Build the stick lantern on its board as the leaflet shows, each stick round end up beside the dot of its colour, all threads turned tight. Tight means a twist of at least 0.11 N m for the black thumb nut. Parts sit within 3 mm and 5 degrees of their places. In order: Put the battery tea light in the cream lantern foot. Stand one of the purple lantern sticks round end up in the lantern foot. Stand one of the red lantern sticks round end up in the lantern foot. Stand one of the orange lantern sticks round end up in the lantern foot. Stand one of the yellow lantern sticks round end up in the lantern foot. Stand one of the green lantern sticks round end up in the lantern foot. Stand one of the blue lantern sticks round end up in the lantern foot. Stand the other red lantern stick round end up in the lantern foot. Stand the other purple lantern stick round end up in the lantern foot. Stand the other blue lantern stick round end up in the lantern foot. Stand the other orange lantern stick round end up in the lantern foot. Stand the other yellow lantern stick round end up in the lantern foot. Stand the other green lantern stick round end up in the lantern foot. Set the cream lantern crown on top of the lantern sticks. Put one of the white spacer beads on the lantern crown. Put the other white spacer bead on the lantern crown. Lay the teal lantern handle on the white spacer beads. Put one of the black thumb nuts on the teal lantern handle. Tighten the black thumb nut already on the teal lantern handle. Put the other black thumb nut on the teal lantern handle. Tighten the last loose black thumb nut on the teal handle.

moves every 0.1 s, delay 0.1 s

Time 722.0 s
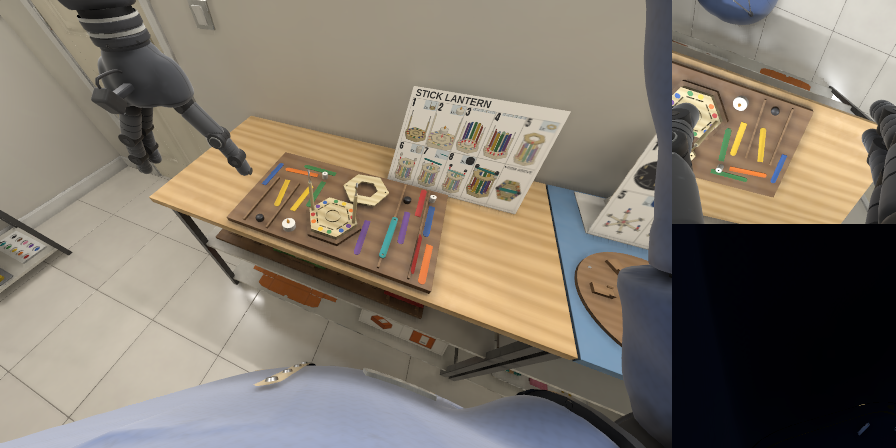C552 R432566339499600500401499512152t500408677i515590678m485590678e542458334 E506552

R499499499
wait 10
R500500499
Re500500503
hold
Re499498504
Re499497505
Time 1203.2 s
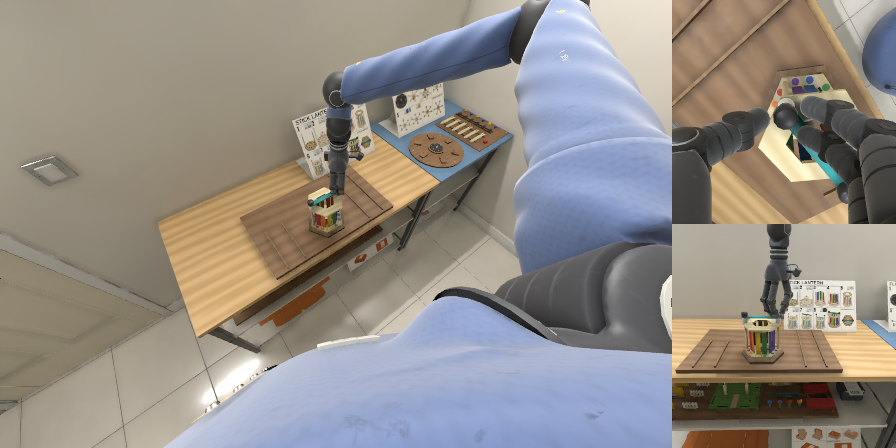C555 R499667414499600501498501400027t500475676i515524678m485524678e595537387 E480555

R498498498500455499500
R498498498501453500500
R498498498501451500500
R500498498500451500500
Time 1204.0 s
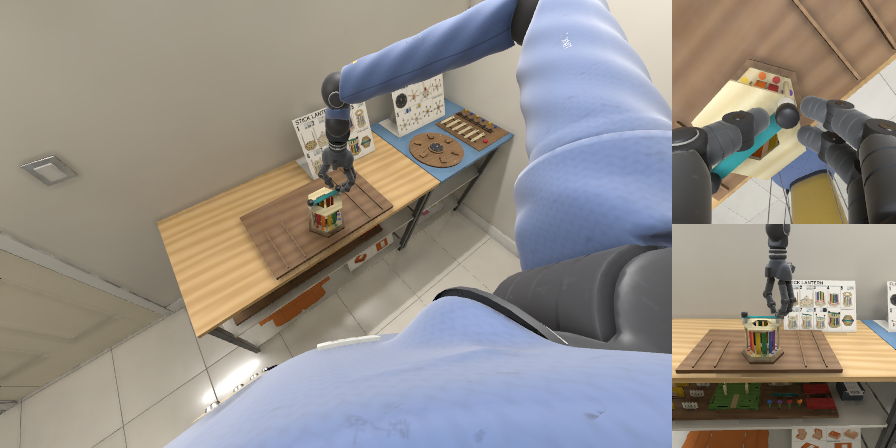C555 R498667413499600501599501486027t500475676i515524678m485524678e591529387 E480555

R500499497500451500500e493488500
R501499497500451500500
R501499497500452500500
R500500498500466500500
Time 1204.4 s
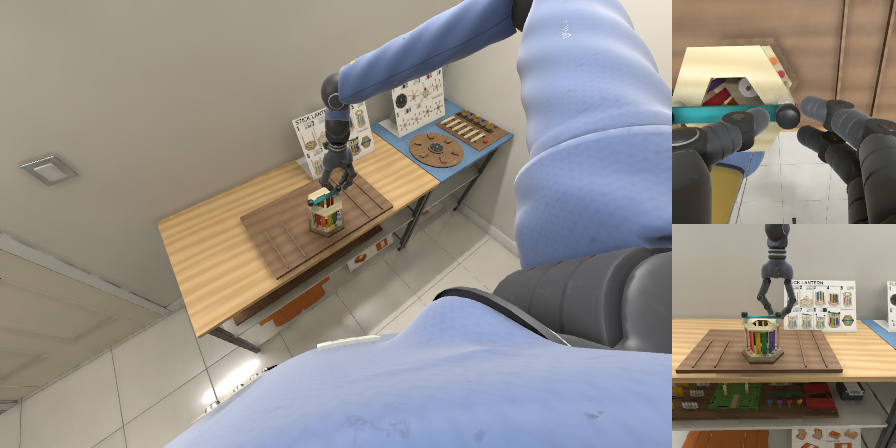C555 R499667412500600501582500557027t500475676i515524678m485524678e588524387 E480555

R499501499500486500500e501506501
R499502499500497500500
hold
hold
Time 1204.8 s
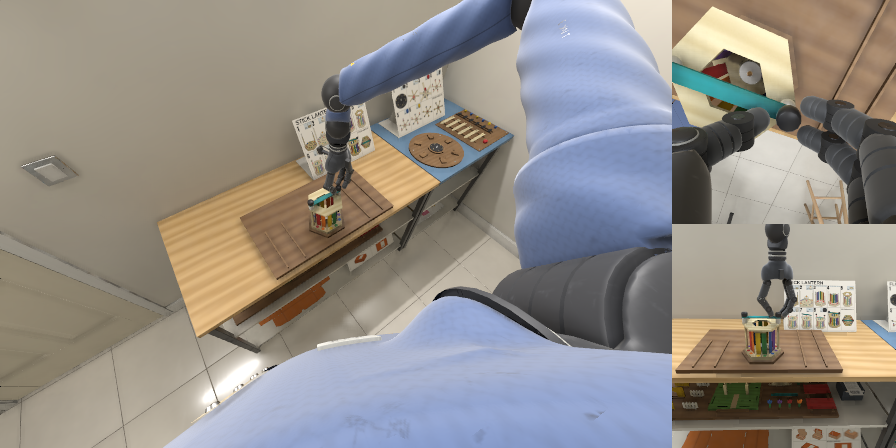C555 R499668412499600501561500579027t500475676i515524678m485524678e588524387 E480555

Rt500499501
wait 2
R500499499t500501500i500498500m500499500
Rt500505500i500494500m500495500
hold
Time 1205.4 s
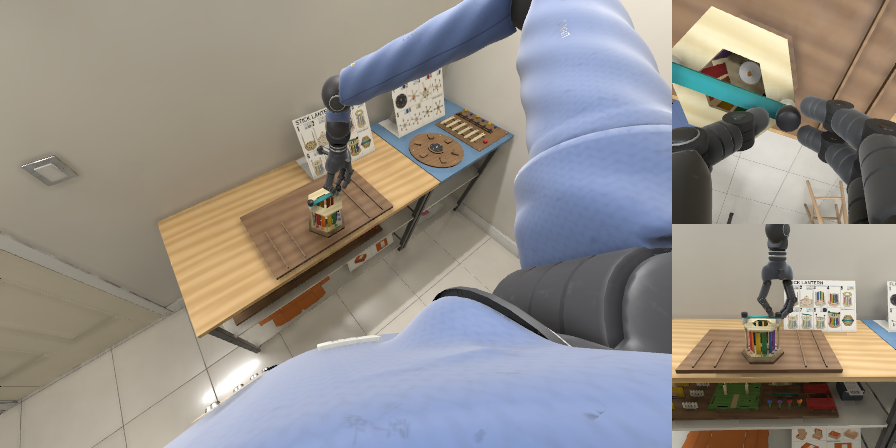C555 R499668412499600501561500579026t500475677i515523678m485524678e588524387 E480555

Rt500505500i500494500m500495500
Rt500505500i500499500m500495500
Rt500505500m500495500
R500499498t500502500m500501500
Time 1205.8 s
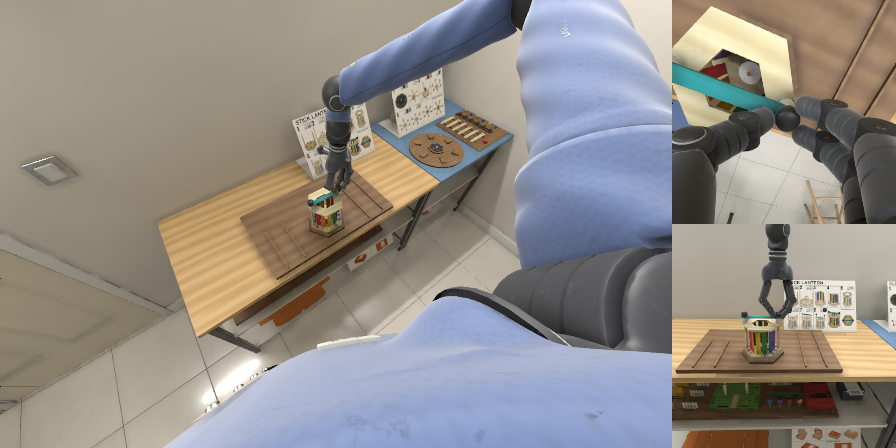C555 R499668413499600501561500579016t500481677i515520679m485519679e588524387 E480555

Rt500504498i500493498m500497498
Rt500509495i500489496m500492496
Rt500515493i500485494m500487495
hold
R499498498500506500500i500487496m500490497
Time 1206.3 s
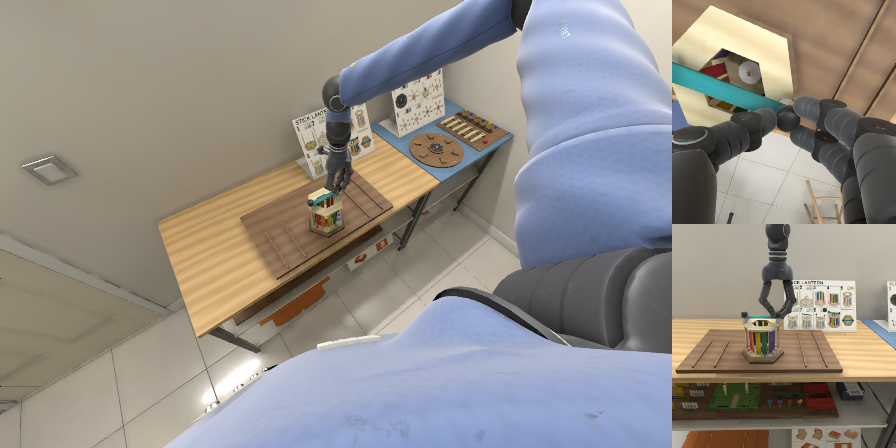C555 R499668412499600501561500579012t500482676i515518678m485517677e588524387 E480555

R499498499500513500500i500488496
R499498499500517500500
R499498499501519500500
R499498499501519500500
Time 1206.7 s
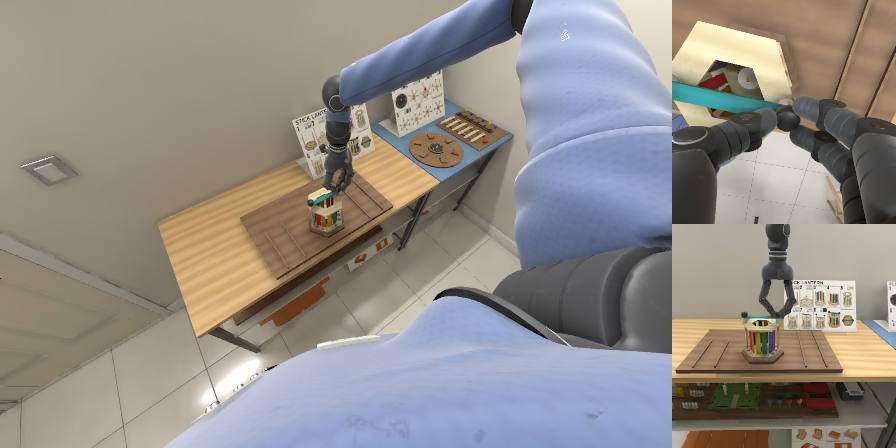C555 R499668412499600501575500566012t500482676i515517678m485517677e589525387 E480555

R499498499500518500500
R499498499500518500500
R499498499500518500500
R499498499500519500500
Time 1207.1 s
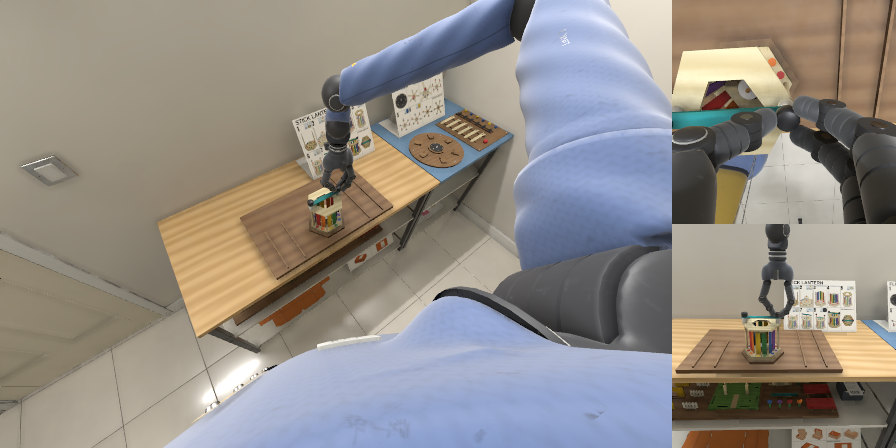C555 R499668413499600501591500542012t500482676i515517678m485517677e590528387 E480555

R499498499500519500500
R499499499500515500500
R500499498500509500500
R500499498501506500500
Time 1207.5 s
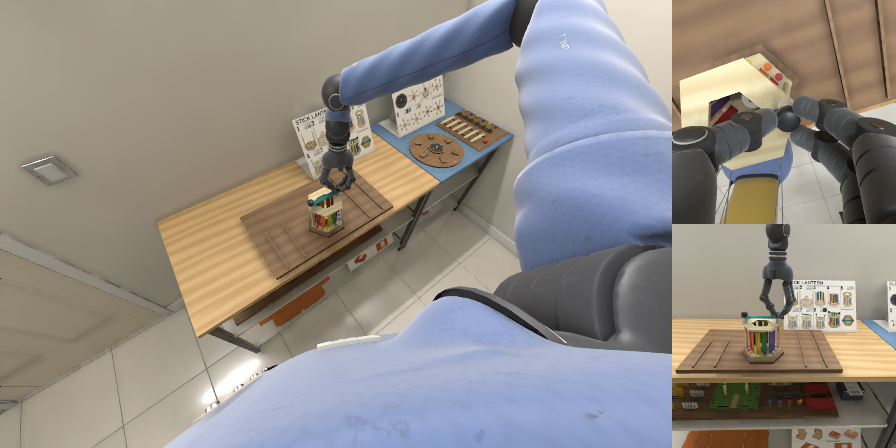C555 R498668413499600501598501520012t500483675i515517678m485517678e591530387 E480555

R499499498501506500500
R499499498500506500500
R499499498500506499500m500489496e497501501
R500499498500510499500
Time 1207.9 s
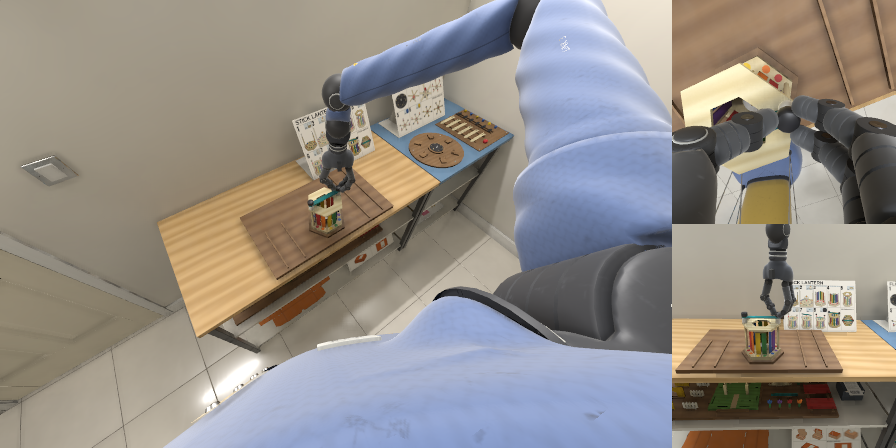C555 R498668413499600501599501510011t500483675i515516678m485517678e592531387 E480555

R499499498500515500500
R499499499500517500500
R500500499500518500500
R500500498500518500500
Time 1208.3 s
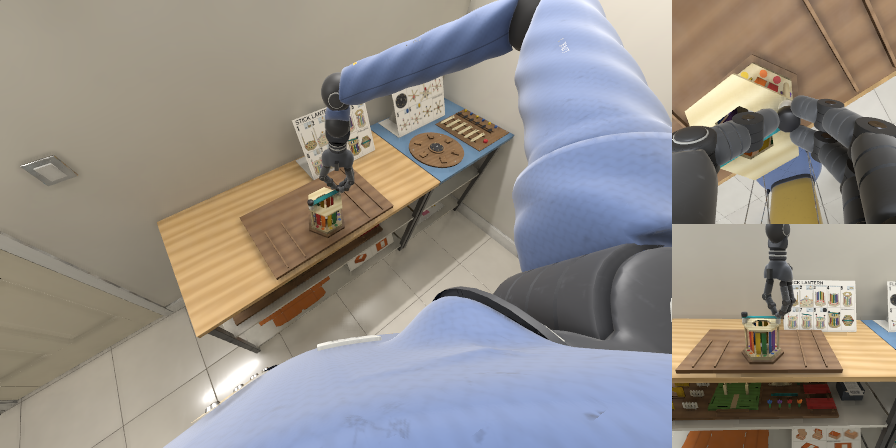C555 R498668413499600501599501488009t500484675i515515677m485517678e592532387 E480555

R500500498500518500500e502504500
R500500498500519500500t500511496i500492497m500488495
R499501498500519500500
R500501498500515500500
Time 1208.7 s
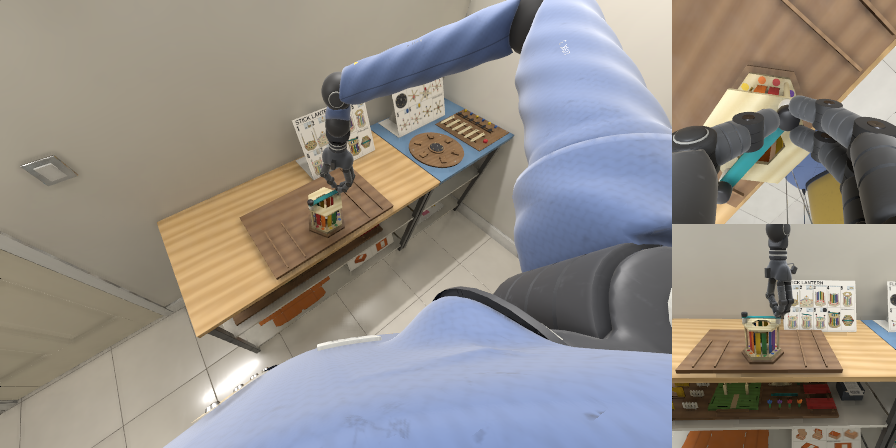C555 R498667414499600501592501461008t500484675i515514677m485516677e593533387 E480555

R500501498500510500500
R499501498500507500500
R499501498500506500500
R499502498500506500500
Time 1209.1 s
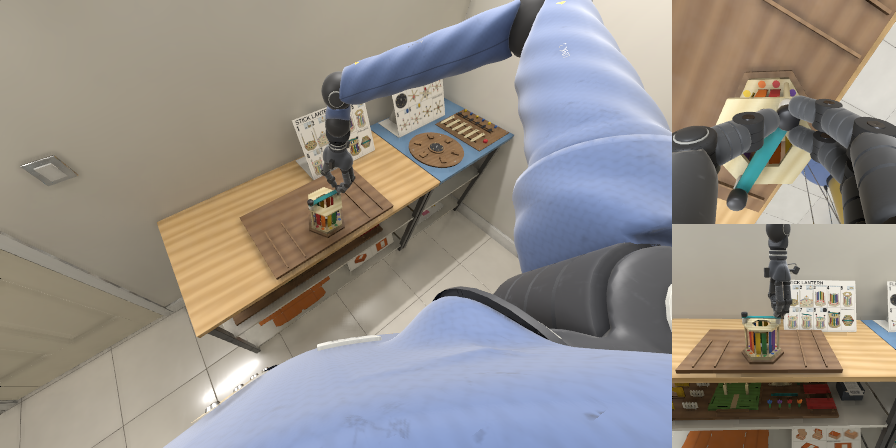C555 R498667414499600502585502448008t500484675i515514677m485516677e594535387 E480555

R499502498500506500500
R499501498499506500500
R499501498499506500500
R499502498500507500500
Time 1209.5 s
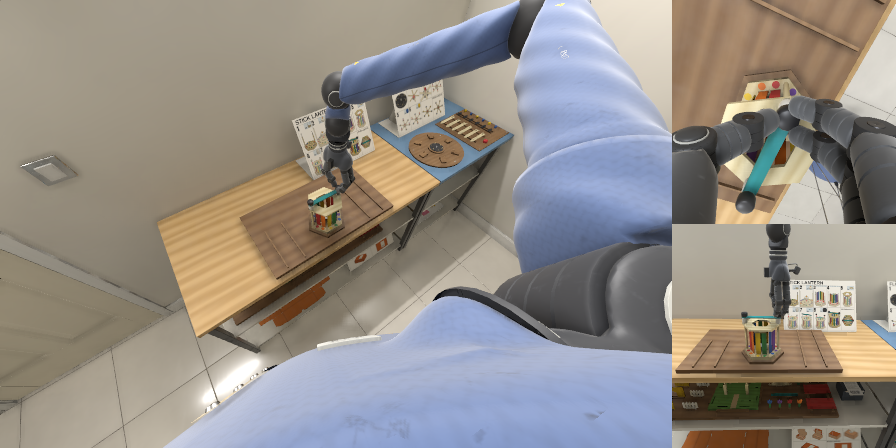C555 R499667414499600501580501441008t500484675i515513677m485516677e594535387 E480555

R499502498500507500500
R499502498500506500500
R499502498500506500500t500510496i500495498m500491497
R499499499500498500500t500506498i500498500m500493498
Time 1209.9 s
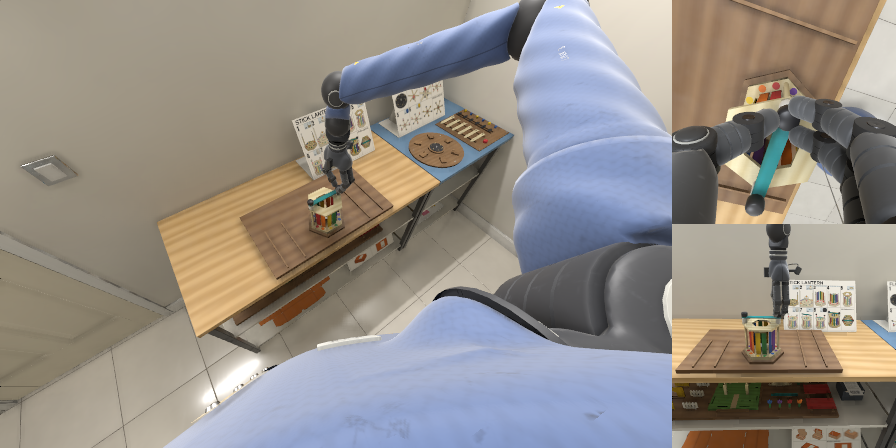C555 R499667414499600501574501433007t500484675i515513677m485516677e594536387 E480555

Rt500502499i500501500m500496499
Rt500501500i500502501m500497499
hold
Rt500501500m500497499
R500499499
hold
R499499499
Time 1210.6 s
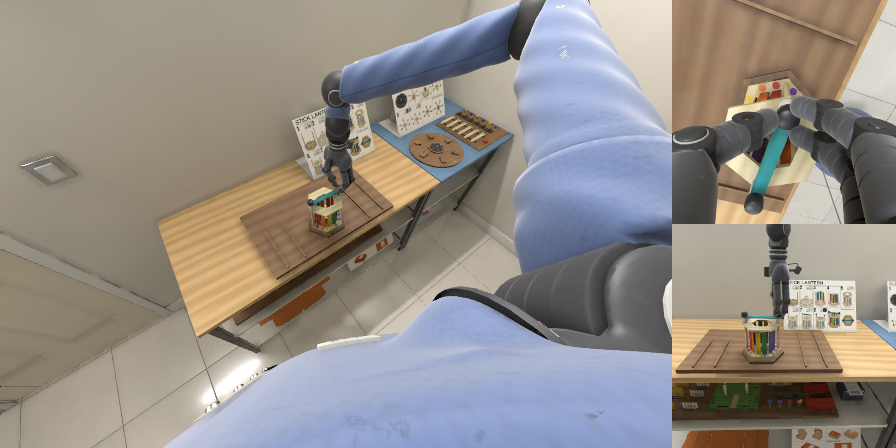C555 R499667414499600501576501435009t500484676i515515678m485516677e594536387 E480555

Ri500499500
hold
R500499499
Rt500502499
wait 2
Rt500501500m500498500
Rt500500501m500499500
Rt500499500i500501500m500501500
Rt500497500i500503500m500503500
Rt500496500i500505500m500504500
Rt500494500i500508500m500506500
R499498498t500495500m500507500
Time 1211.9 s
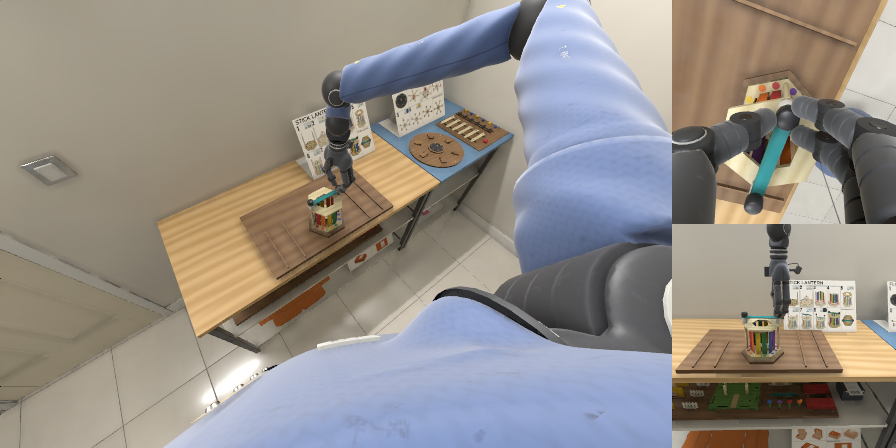C555 R499667414499600501576501435014t500481676i515517678m485519677e594536387 E480555

Rt500496500m500505500
Rm500502501
Rt500498501i500501501
R499499498500493500500
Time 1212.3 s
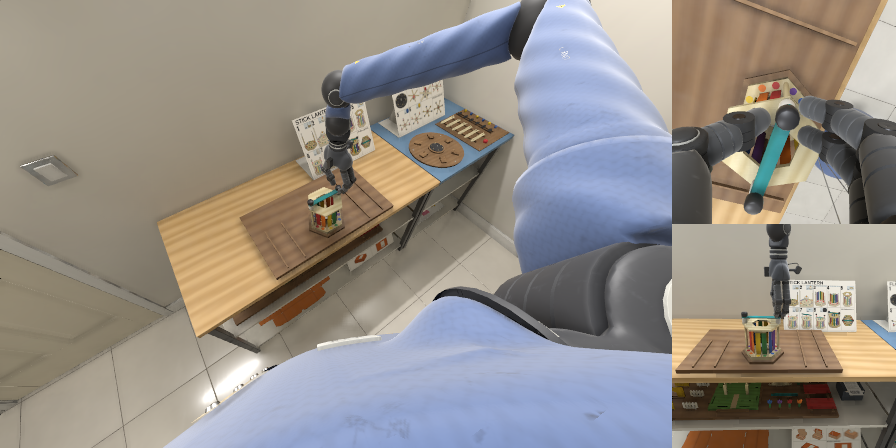C555 R499667414499600501576501435026t500476676i515523678m485525677e594536387 E480555

R499500497500474500500i500501500
R499500497500458500500
R499499497500453500500e496489500
R500498497500452500500
